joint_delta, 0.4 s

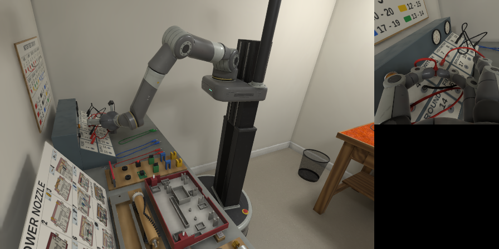R joints -35 72 -22 94 92 -57 114, 765 -13 140, 72 -62 -30, -69 -66 -30, 4, tips 0 -17 159, 30 93 176, 0 10 161, -30 94 177. Torso joints 920. Base. Camera 566 1035 609, -26 -87 -43, -96 26 6

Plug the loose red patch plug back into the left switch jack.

R502489496511491505501496t500508495i500500500m500487492r500500500 B500500500
